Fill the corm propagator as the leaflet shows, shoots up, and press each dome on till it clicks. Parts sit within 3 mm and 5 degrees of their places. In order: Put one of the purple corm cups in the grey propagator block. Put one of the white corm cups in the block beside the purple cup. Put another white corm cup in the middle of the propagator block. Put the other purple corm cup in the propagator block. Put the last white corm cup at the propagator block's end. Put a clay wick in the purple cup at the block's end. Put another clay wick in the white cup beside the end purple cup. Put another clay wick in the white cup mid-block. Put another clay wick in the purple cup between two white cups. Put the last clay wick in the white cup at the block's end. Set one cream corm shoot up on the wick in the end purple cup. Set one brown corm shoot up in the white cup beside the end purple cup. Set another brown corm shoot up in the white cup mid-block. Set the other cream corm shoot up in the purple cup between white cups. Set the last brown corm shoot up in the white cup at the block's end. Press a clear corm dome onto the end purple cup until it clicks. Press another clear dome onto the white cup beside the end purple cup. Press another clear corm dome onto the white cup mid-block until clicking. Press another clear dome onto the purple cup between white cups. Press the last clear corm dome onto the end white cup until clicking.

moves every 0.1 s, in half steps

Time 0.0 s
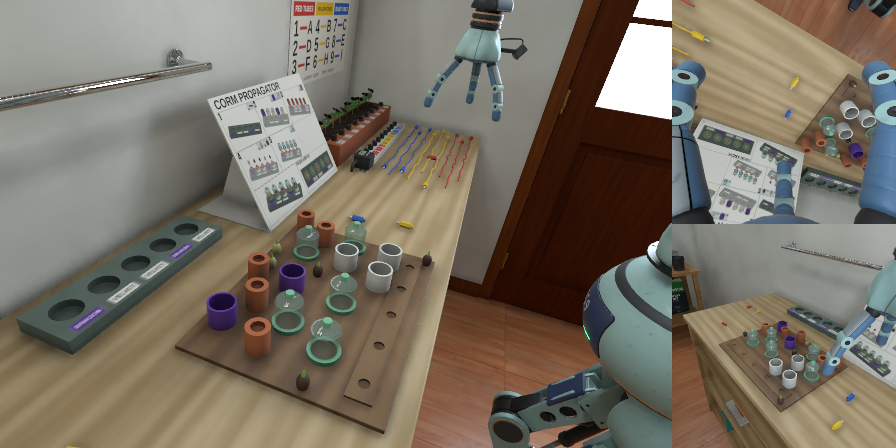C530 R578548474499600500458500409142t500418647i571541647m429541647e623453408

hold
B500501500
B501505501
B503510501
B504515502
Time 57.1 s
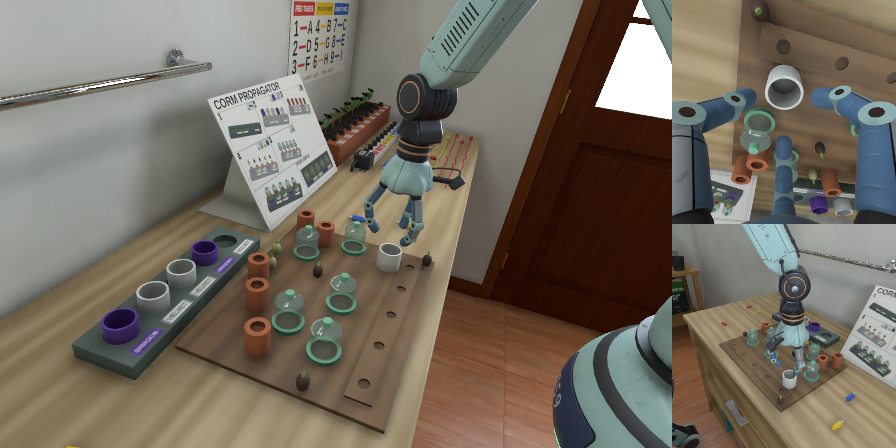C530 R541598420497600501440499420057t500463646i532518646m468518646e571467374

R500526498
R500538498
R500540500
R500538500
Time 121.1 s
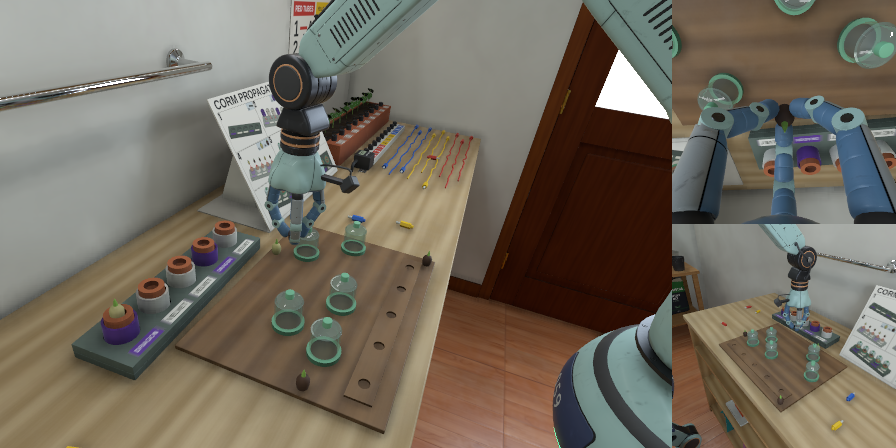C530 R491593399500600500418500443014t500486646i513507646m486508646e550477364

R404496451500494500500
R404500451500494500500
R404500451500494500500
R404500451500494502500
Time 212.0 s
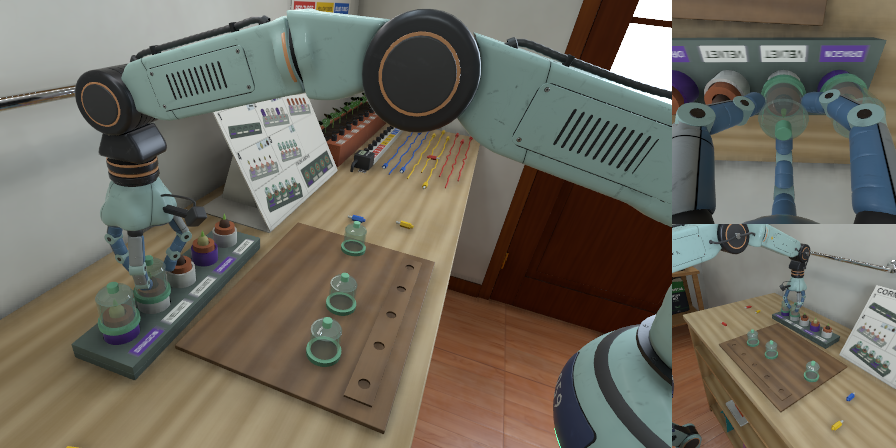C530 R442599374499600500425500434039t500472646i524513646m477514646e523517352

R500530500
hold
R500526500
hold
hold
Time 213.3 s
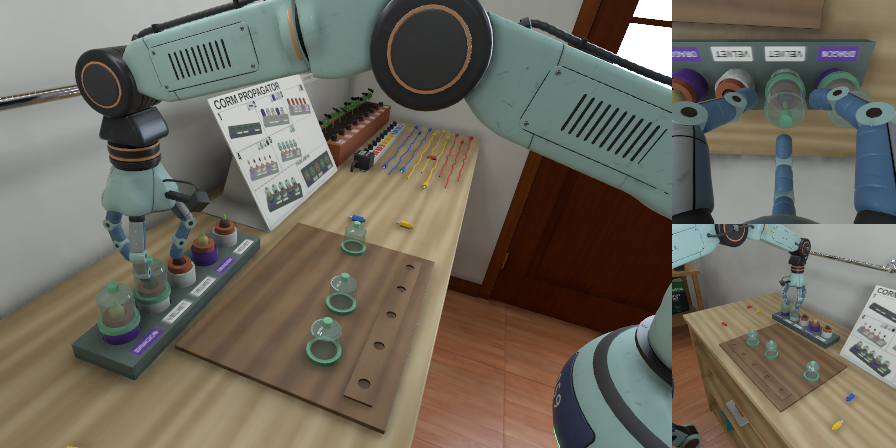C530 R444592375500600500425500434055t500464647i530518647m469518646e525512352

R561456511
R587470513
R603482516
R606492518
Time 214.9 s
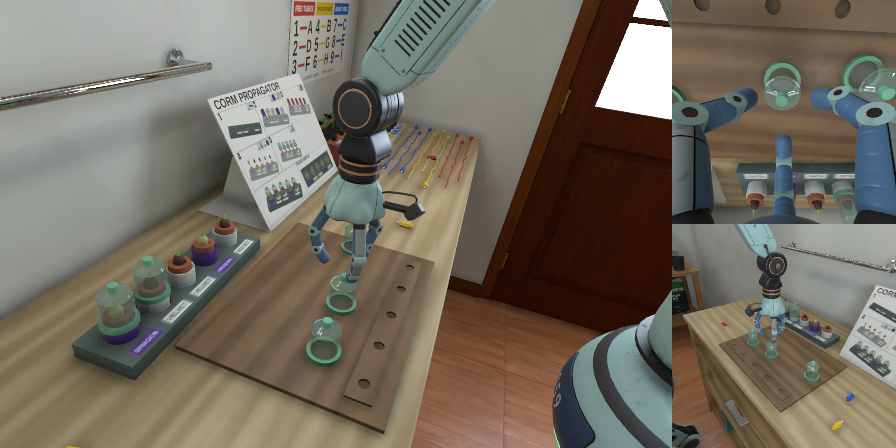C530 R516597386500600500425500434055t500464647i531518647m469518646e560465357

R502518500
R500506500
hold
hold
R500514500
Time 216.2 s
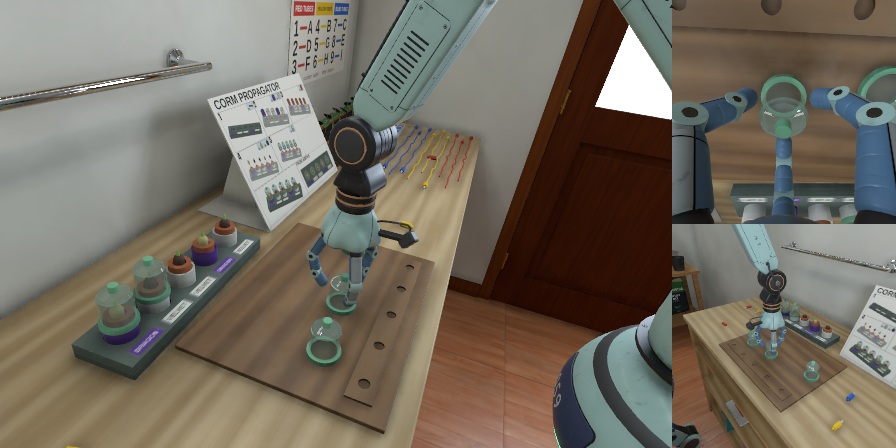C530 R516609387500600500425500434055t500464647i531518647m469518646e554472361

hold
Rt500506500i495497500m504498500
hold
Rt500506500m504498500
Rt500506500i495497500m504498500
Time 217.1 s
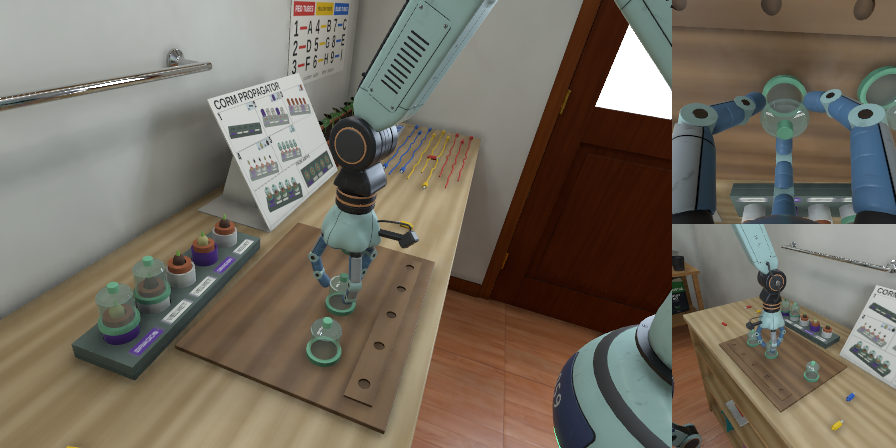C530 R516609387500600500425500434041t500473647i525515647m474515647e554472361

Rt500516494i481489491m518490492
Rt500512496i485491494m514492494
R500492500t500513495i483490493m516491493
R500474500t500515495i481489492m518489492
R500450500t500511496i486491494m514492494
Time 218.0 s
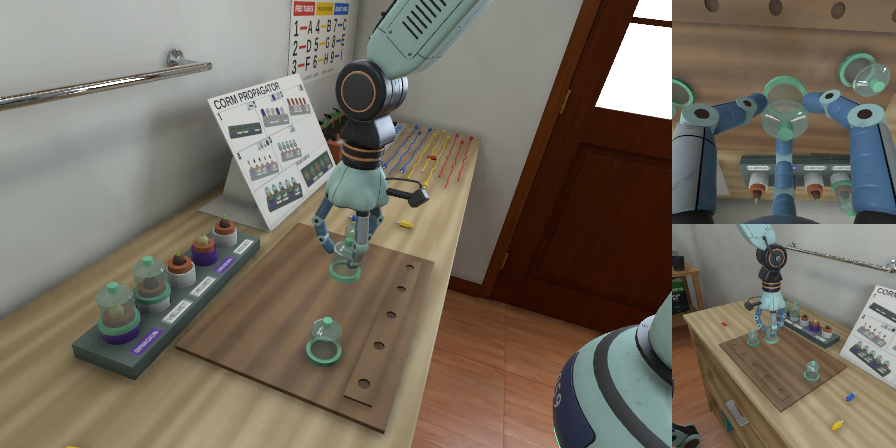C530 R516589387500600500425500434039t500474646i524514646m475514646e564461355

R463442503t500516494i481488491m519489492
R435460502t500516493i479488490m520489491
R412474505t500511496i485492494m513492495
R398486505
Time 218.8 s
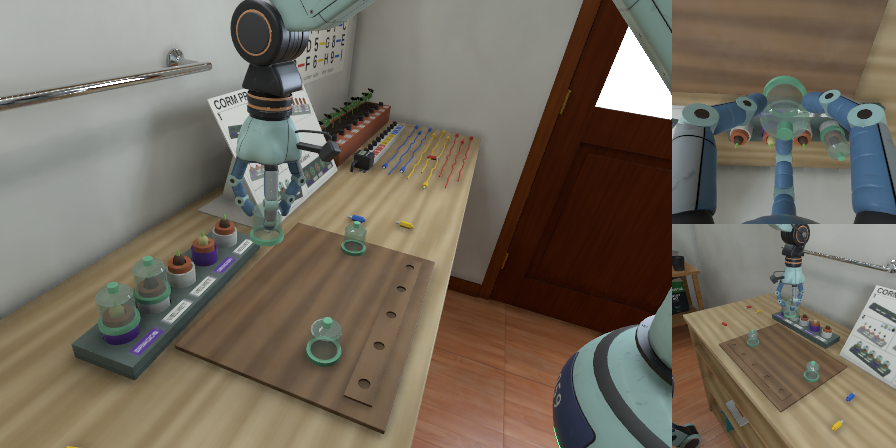C530 R481578388501600500425500434039t500474646i524514646m475514646e549474356

R394502506t500516493i480488490m520489490
R396504507
R398508505i479488490m519489491
R410516505
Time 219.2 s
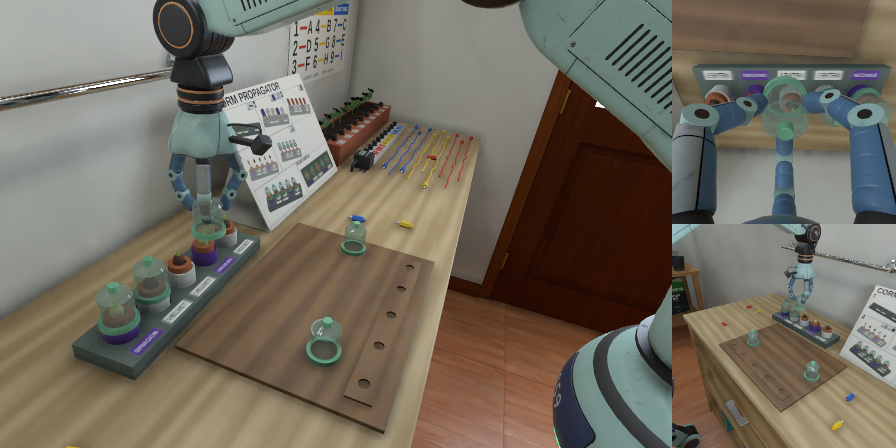C530 R458579390501600500425500434038t500474646i524514646m476515646e535493358

R429526503
R453530503
R477530503
R494522501t500513495i482490492m516490493
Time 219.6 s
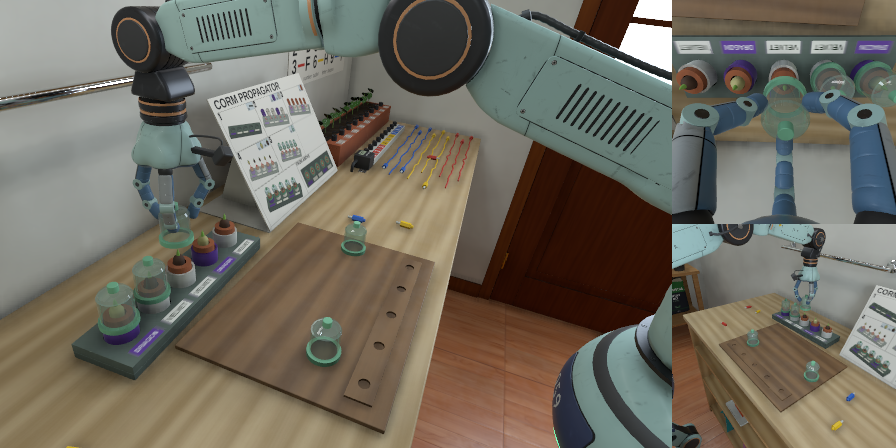C530 R448585390501600500425500434038t500474646i524514646m476515646e528510359

R498512502t500511496i485492494m513492495
hold
R500500500
Rm514492494
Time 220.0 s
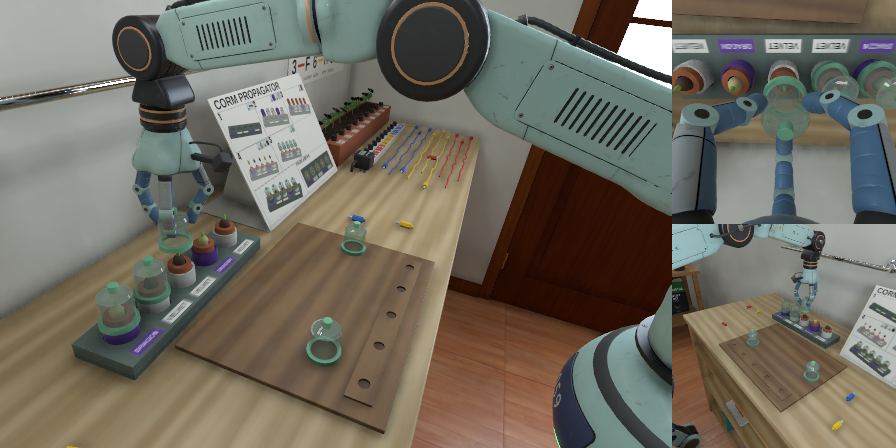C530 R447586390500600500425500434039t500474646i524514646m475515646e527511359

hold
R502508500
R504520501
R506532503
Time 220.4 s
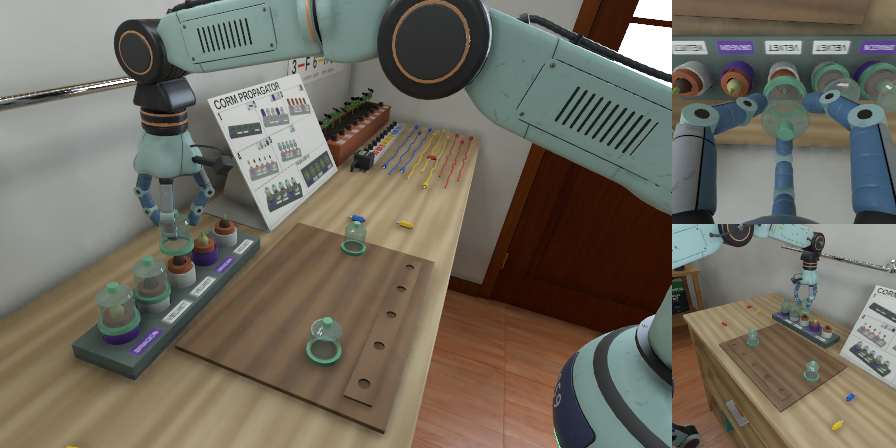C530 R448588390500600500425500434039t500474646i524514646m475515646e527511360

R502536502
R500538500
R500530500
R502526500
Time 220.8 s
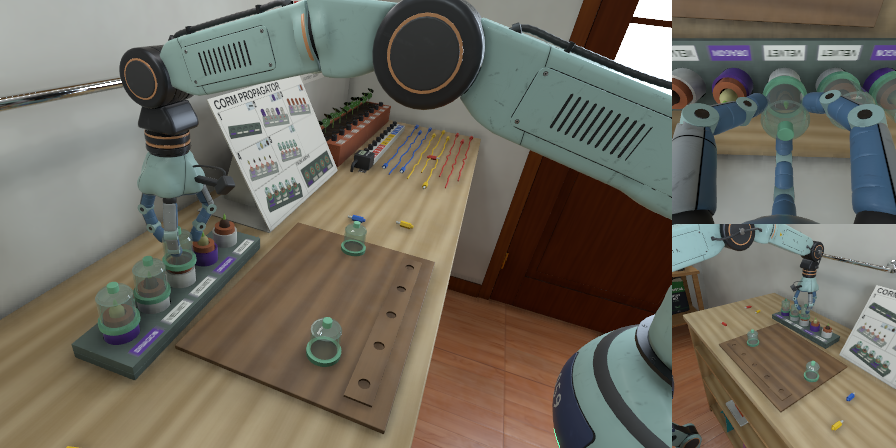C530 R448596390500600500425500434039t500474646i524514646m475515646e527513360

R500520500
R500518500
R500518500
R500518500
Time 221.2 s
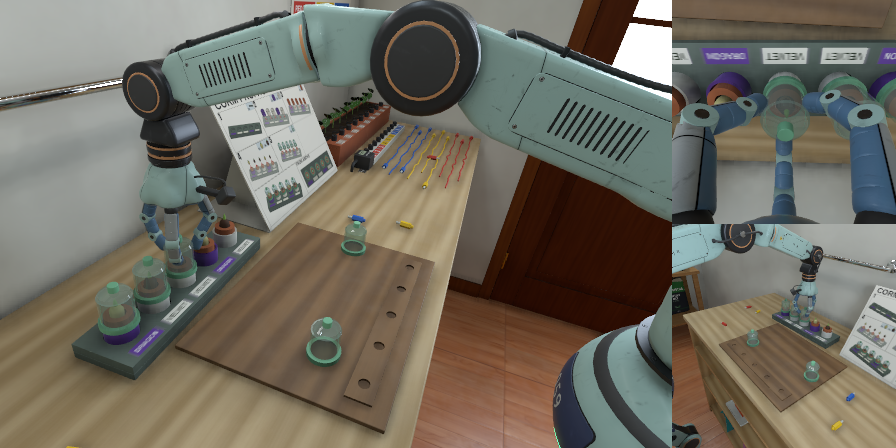C530 R448599391500600500425500434039t500474646i524514646m475515646e526515360

R500524500t500512495i483489492m517491493
R500524500t500514494i481488491m519490492
R500524500t500517493i480488490m520489491
Ri480488491
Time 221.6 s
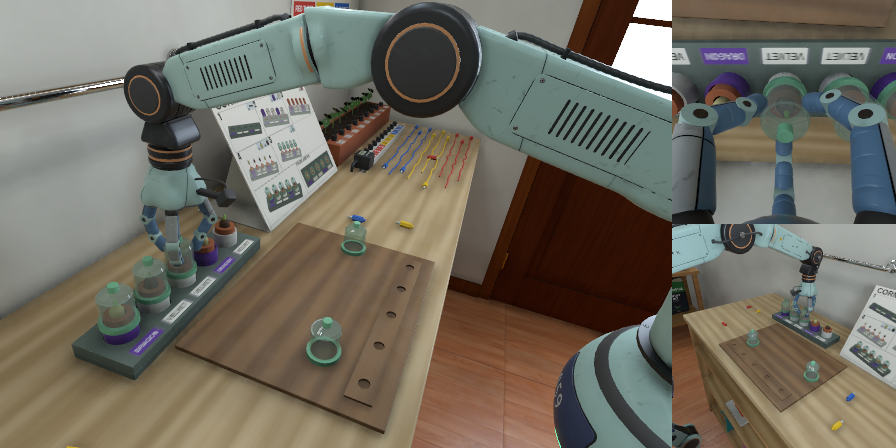C530 R448600391499600500425499434038t500474646i524514645m475514645e526515360

Rt500516494
Rm519489492
R500518498t500508498i489494497m510494497
R500510498t500501500i499500500m501500500
R500506500t500498500i502501500m498501500
R500502500t500496500i503502500m497502500
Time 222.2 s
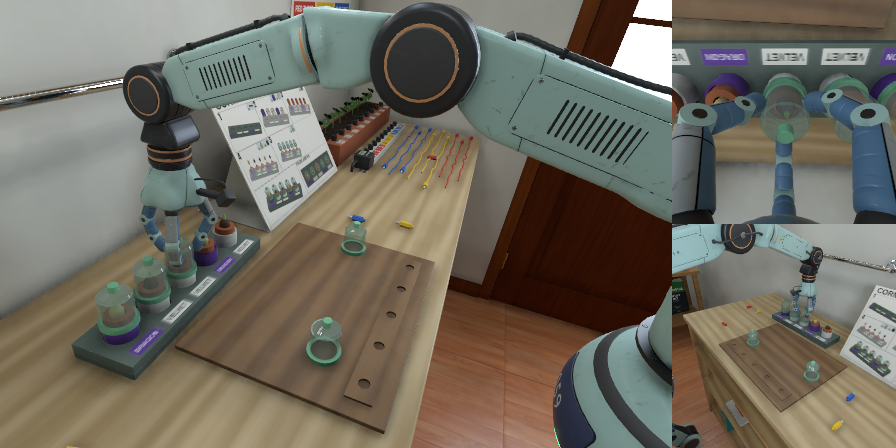C530 R448600390500600500425500434043t500472646i526515646m473515646e526515360

R500490500t500492500i505503500m495503500
R500472500t500492500i506503500m494503500
R507458497t500495500i504502501m498501501
R515448492
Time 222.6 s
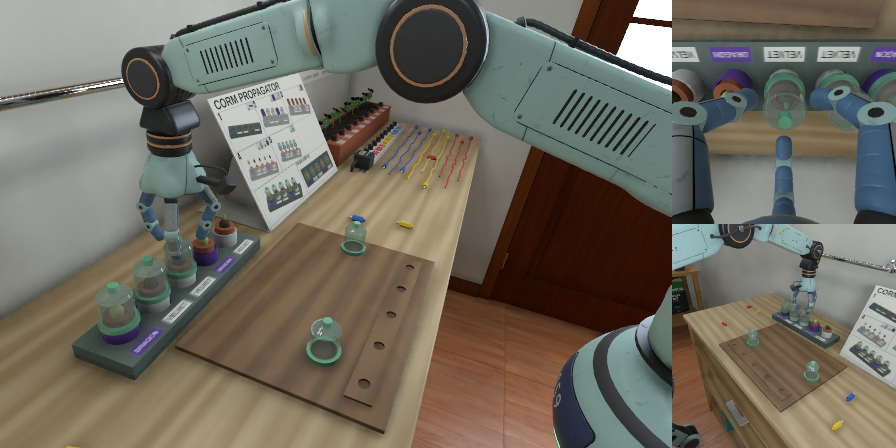C530 R449593390500600500425500434056t500464646i531518646m468518646e527512360

R535452481m501500501
R561462469
R579476459
R587486457
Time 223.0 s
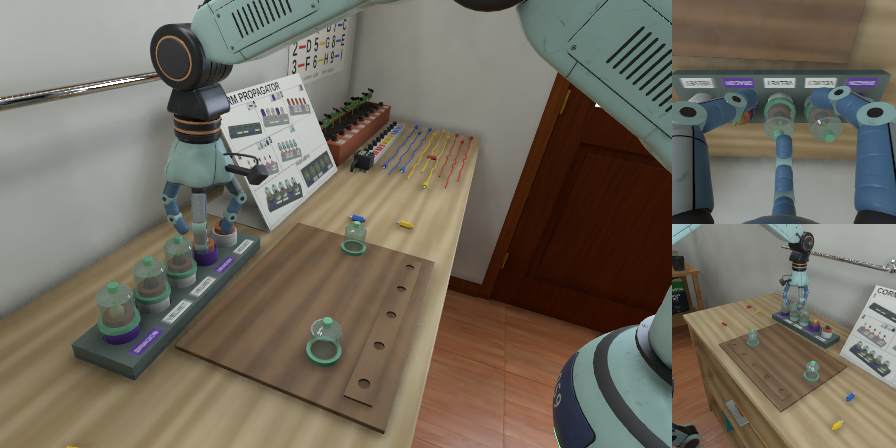C530 R462586383499600500425499434056t500464646i531518647m469518647e535491356

R592494453
R592498451
R592500453
R594500454
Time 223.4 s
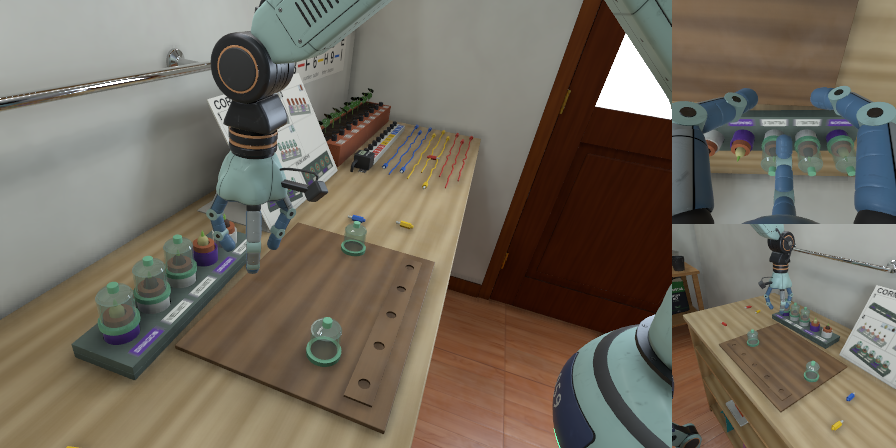C530 R482586373499600500425499434056t500464646i531518647m469518647e547473350

R592500453
R592504453
R588512455
R581522460
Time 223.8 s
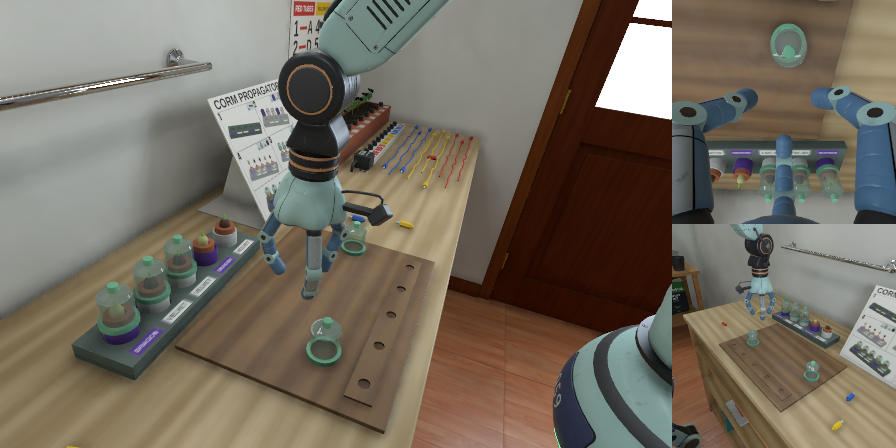C530 R502588363499600500425500434056t500464646i531518647m469518647e558463345

R561532469
R539542480
R520544491
R507538497
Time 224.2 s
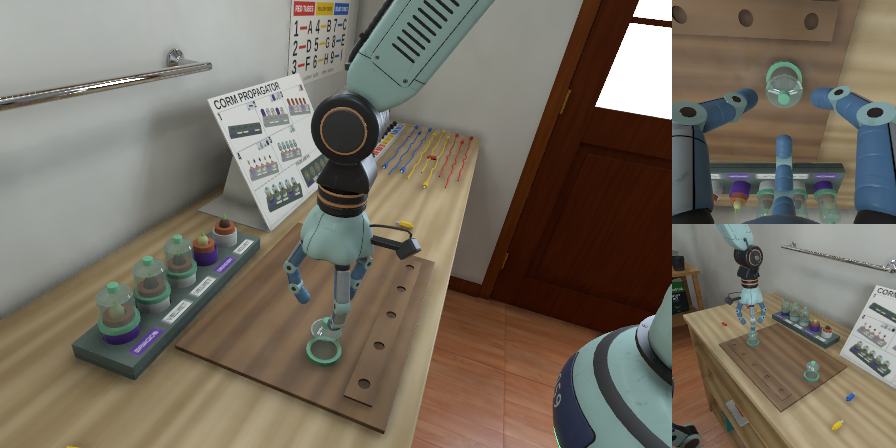C530 R509596359500600500425500434056t500464646i531518647m469518647e558463345

R502524498
hold
R500502500
hold
hold
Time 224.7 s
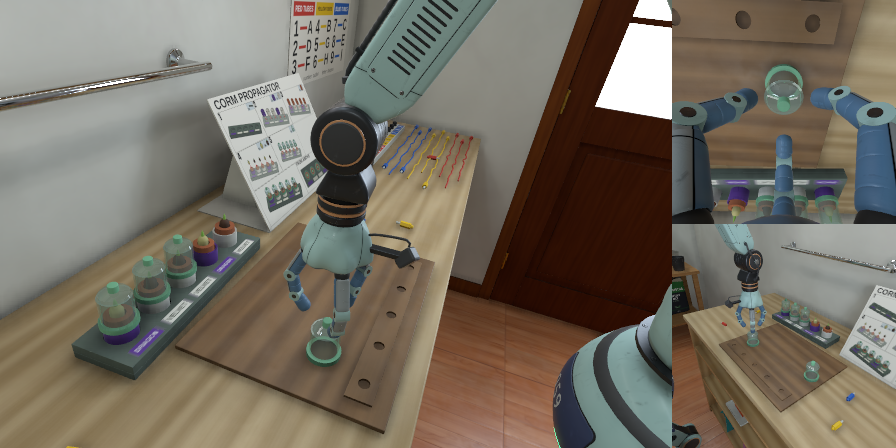C530 R509598359500600500425500434056t500464646i531518647m469518647e556464345

R500514500
R500530500
R500538500
R500538502
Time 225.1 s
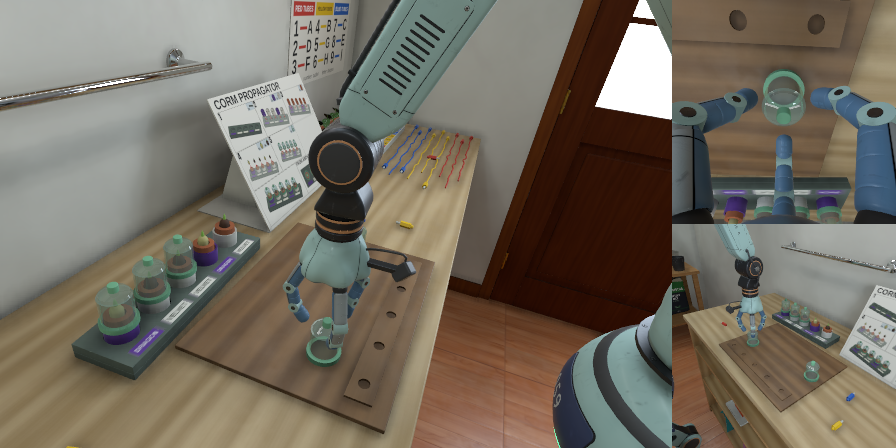C530 R509605359500600500425500434056t500464646i531518647m469518647e553467346

R500530500
R500522500
R500510500
hold
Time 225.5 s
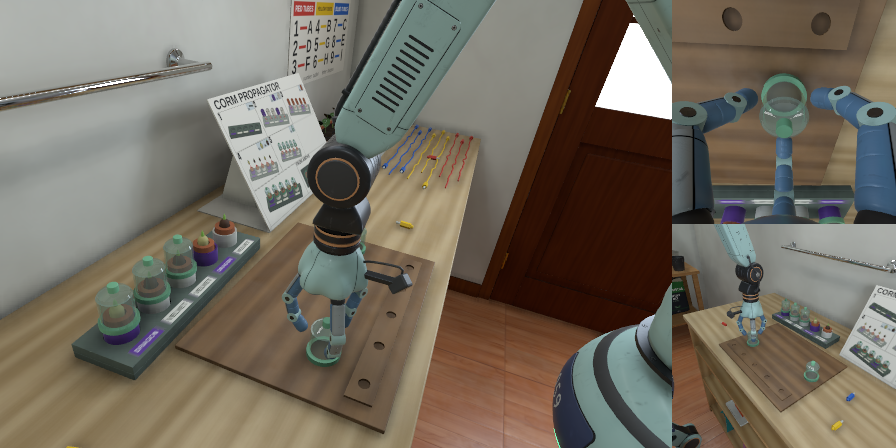C530 R509609359500600500425500434056t500464646i531518647m469518647e549470347

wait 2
Rt500504500i495497500m504497500
hold
Rt500504501m504497500
Rt500504501i495497500m505497500
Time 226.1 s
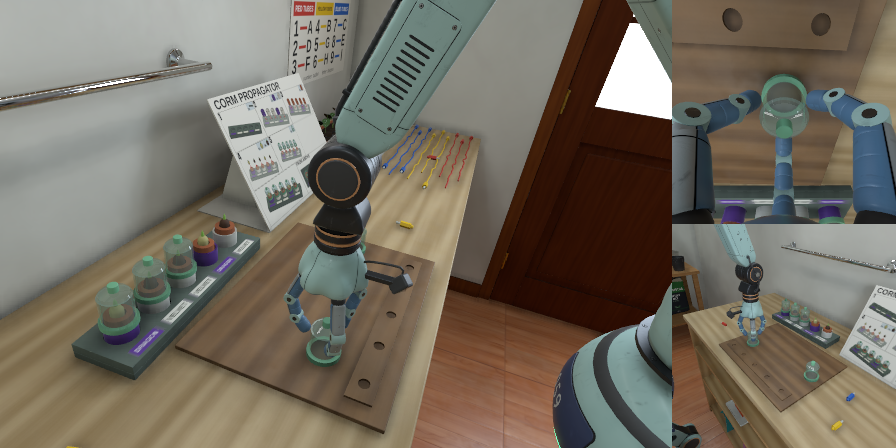C530 R509609359500600500425500434047t500468646i527516647m473515647e549470347

Rt500505500i495497500m505498500
Rt500506500i495497500m505498500
Rt500504498i495497498m505498498
Rt500510496i488493494m512493494
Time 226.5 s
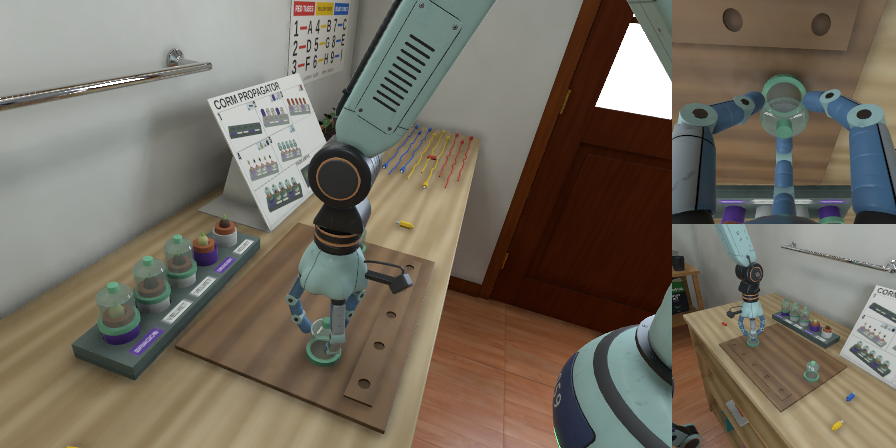C530 R509609359500600500425500434041t500471647i525514647m475514647e550470347

Rt500516493i480489490m520488490
Rt500517493i479488489m521488489
R500490500i480488490m520488490
R500472500
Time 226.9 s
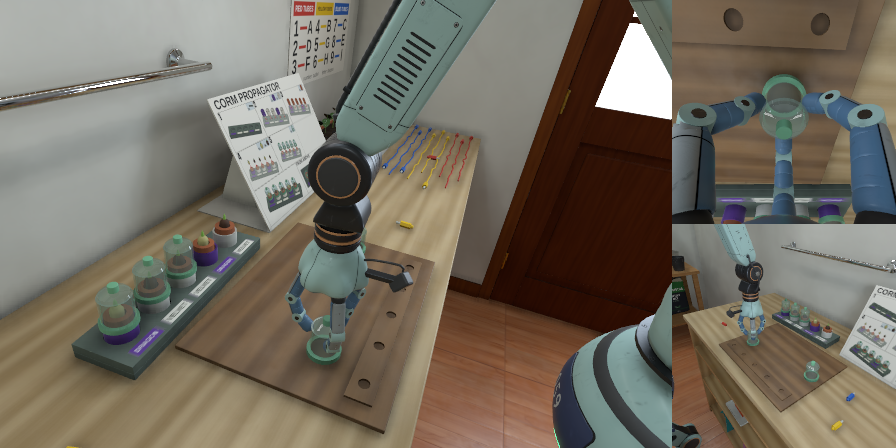C530 R509607359500600500425500434039t500472646i523514646m476513646e550470347

R500446500m520489491
R500420500
R500410500
R498410502
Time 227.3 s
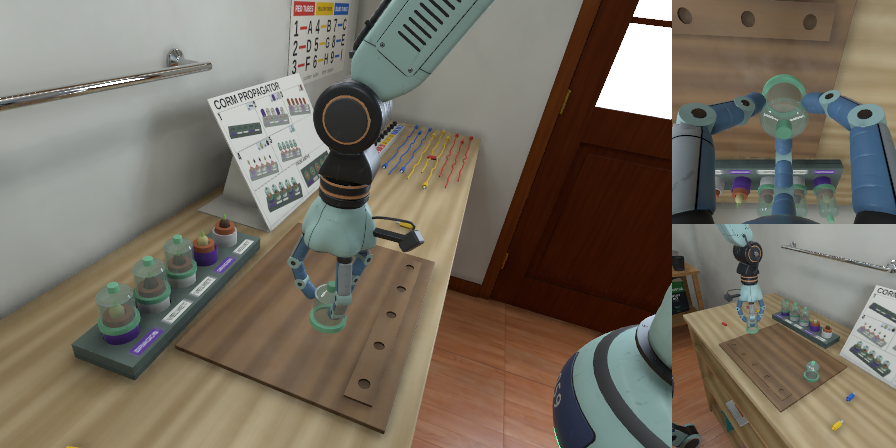C530 R509590359499600500425500434039t500472646i524514646m477513646e560461344

R484424512
R465442529
R444462546
R428476560
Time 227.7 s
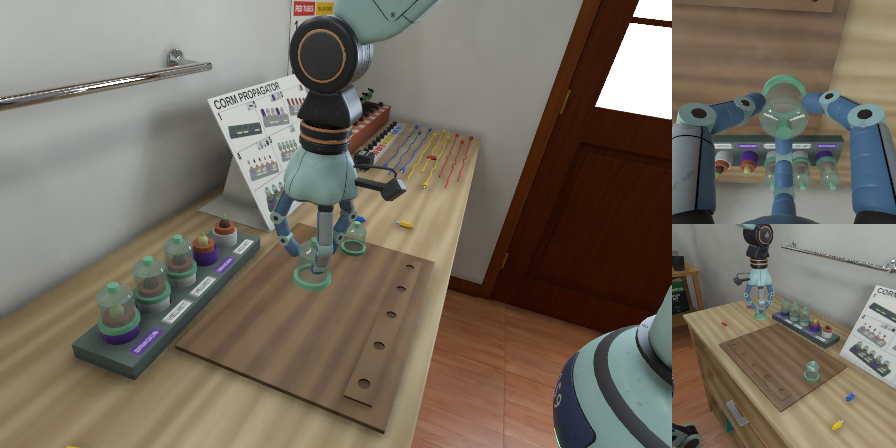C530 R501579366500600500425500434039t500472646i524514646m477513646e564459344

R419488567
R415496570
R417502570
R417502570
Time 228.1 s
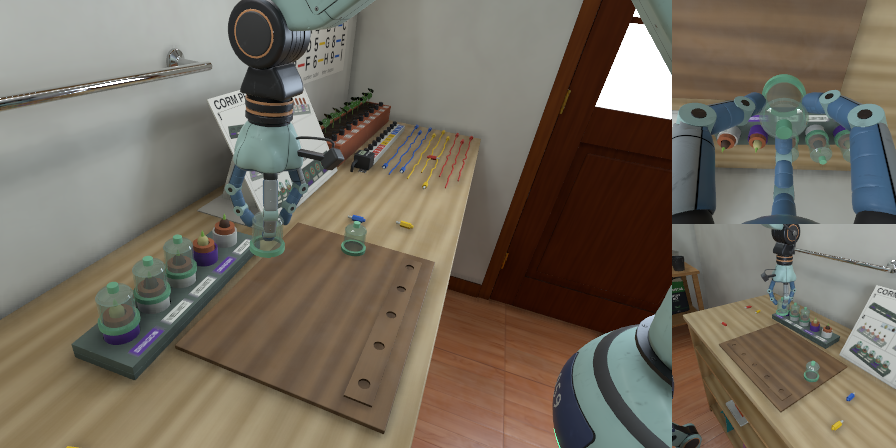C530 R483578382501600499425500434039t500472646i524514646m477513646e552469352

R415502570
R415502570
R417504568
R417508568
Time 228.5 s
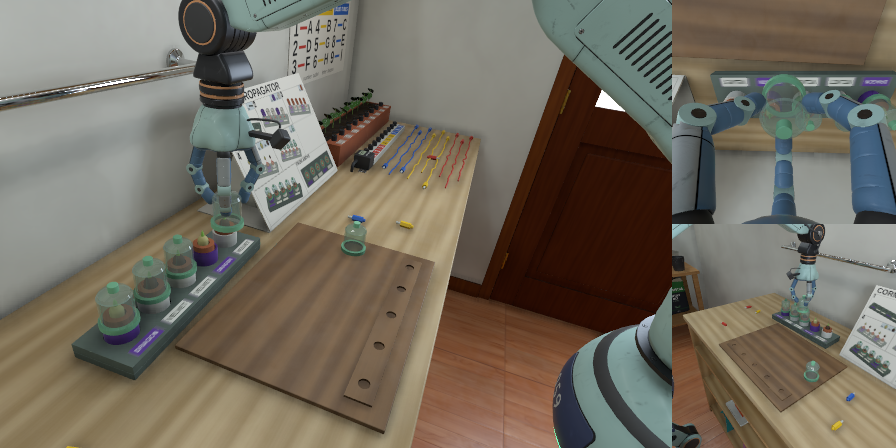C530 R464578397501600499425500434039t500472646i524514646m477513646e540487360

R426516562
R438526549
R461530532
R481532517
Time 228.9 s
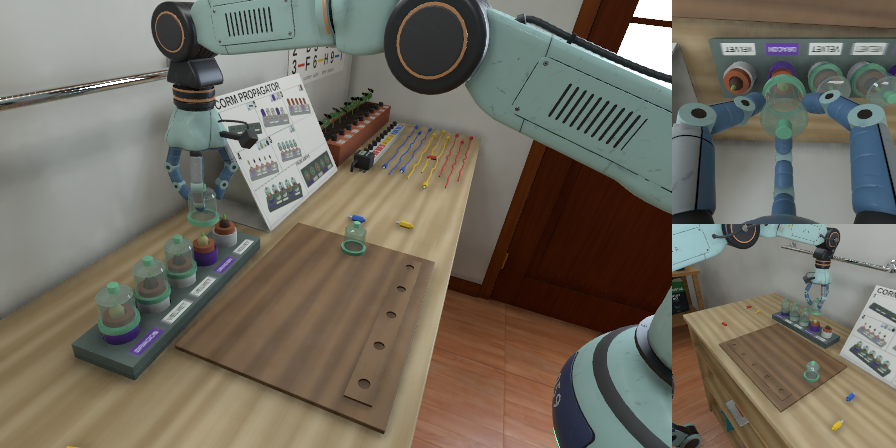C530 R453583406501600499425500434039t500472646i524514646m477513646e531511367

R493522505
R498512500
hold
hold
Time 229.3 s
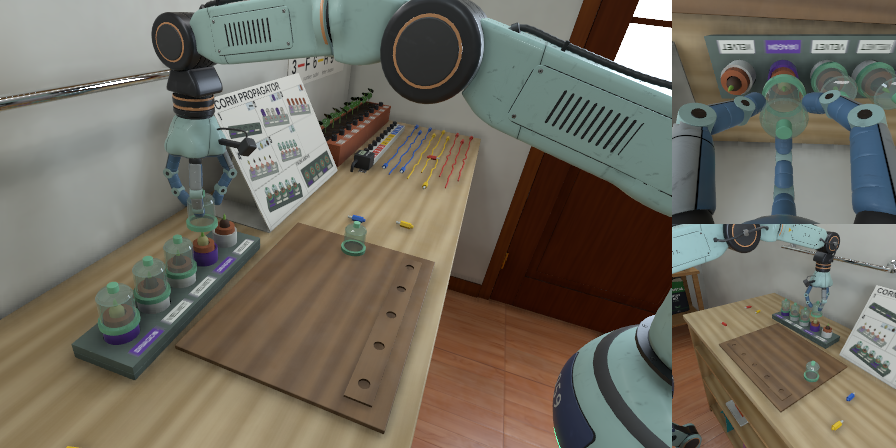C530 R453586406500600500425500434039t500472646i524514646m477513646e530513368

hold
R500514502
R500528502
R502538502
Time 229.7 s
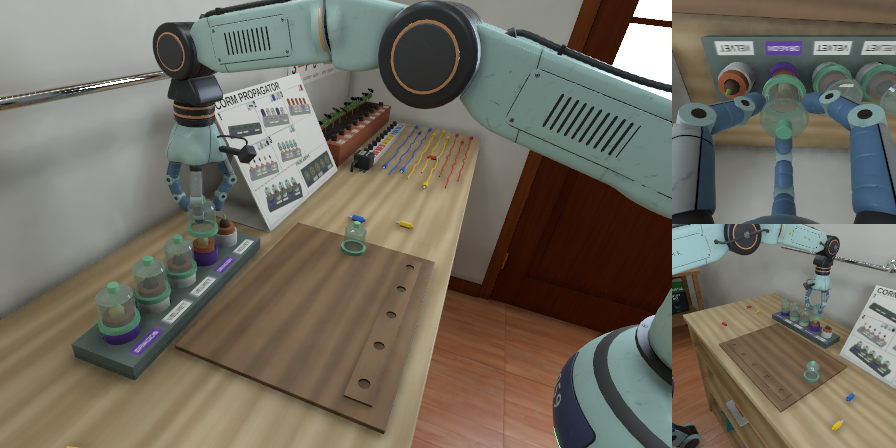C530 R453589406500600500425500434039t500472646i524514646m477513646e530515368

R500538500
R500534500
R500528500
R500524500
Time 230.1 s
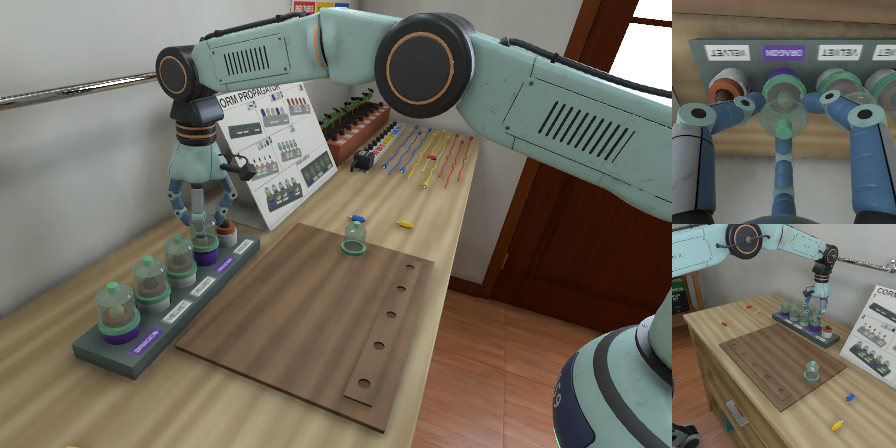C530 R453597406500600500425500434039t500472646i524514646m476513646e529517368

R500520500
R500518500
R500518500
R500520500
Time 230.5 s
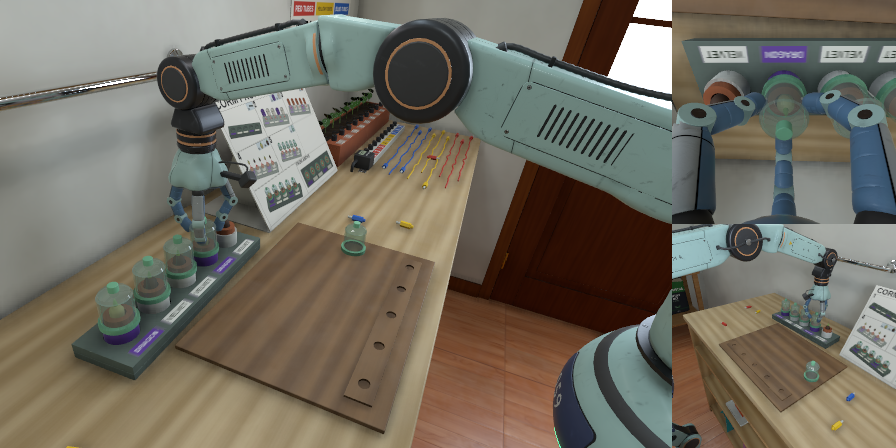C530 R453599407500600500425500434039t500472646i524514646m476513646e529519368

R500524500t500516494i481487490
hold
R500522500i480488491
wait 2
R500514500t500508497i490494496m510494496
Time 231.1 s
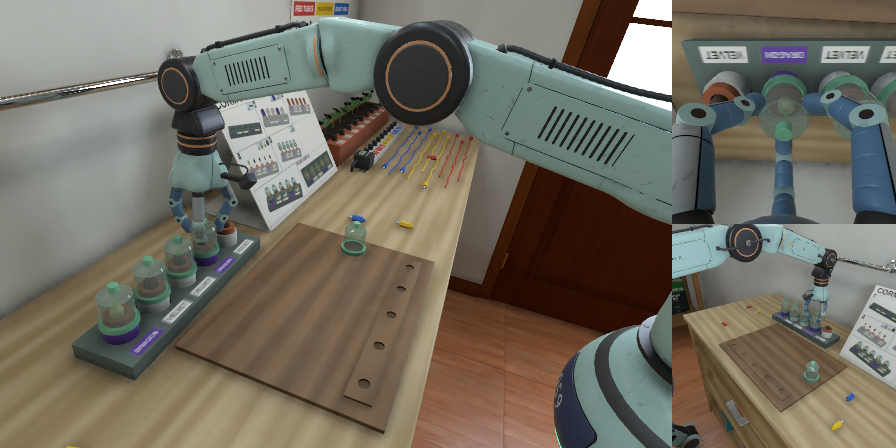C530 R453600407499600500425500434039t500472646i524514645m477513646e529519368

R500508500t500499500i500499500m501500500
R500504500t500498500i502501500m498501500
R500496500t500496500i503502500m497502500
R500480500t500494500i505503500m494503500
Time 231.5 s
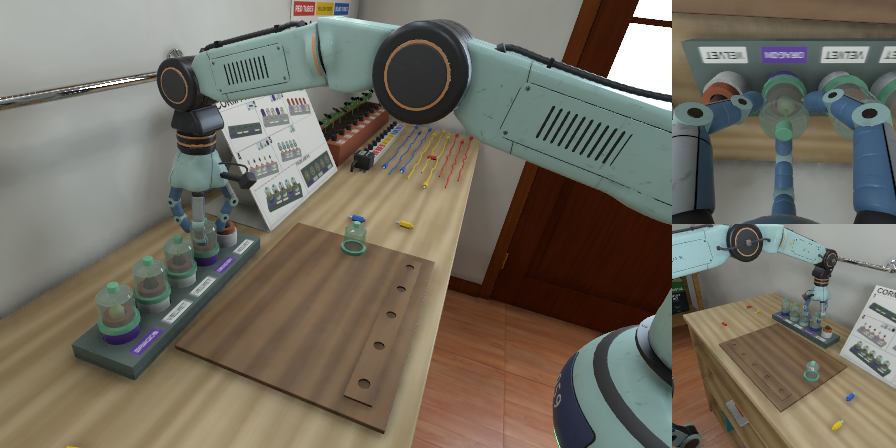C530 R453599407500600500425500434044t500469646i526516646m475515646e529519368

R502462500t500494500i505503500m494504500
R516452504t500497501i503502501m496503501
R532448513
R559456523i501500501
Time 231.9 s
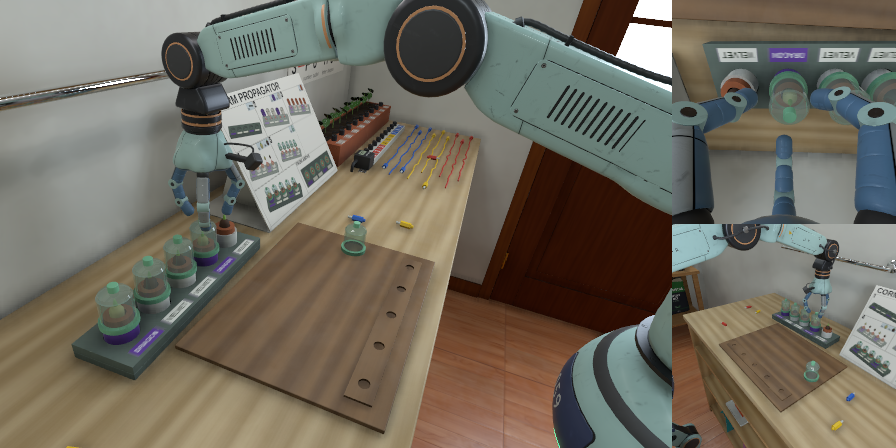C530 R456590408500600500425500434055t500464647i531518646m469518647e532510368

R583468529
R596482535500500500500
R602492538
R604498538500500500500
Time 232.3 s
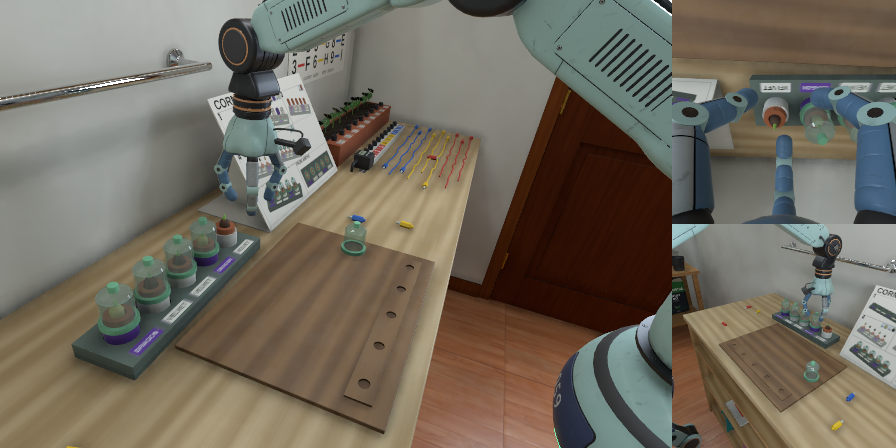C530 R476586415499600500425499434056t500465647i531518647m469518647e543490370

R604500536
R604500536502500500500
R600500537
R604500538
